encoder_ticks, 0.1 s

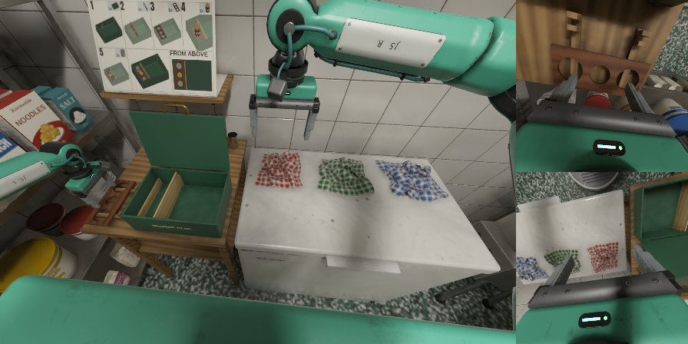R joints 107 21 -86 102 -72 96 -97, 501 -7 405, 0 0 -100, 0 100 0, 110. L joints 36 79 -52 85 -97 75 -85, 491 636 74, -1 -2 -100, -100 -2 1, 90. Torso joints 745. Base. Head 6 49. Camera 133 11 683, 65 6 -75, 10 -100 0
3270,2282,1067,3210,1230,3141,946,110,2457,2948,1460,3014,945,2897,1077,90,745,0,0,2048,2112,2603

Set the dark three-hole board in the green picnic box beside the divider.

3271,2282,1067,3211,1230,3141,946,110,2449,2944,1456,3006,943,2880,1065,90,745,0,0,2048,2114,2603
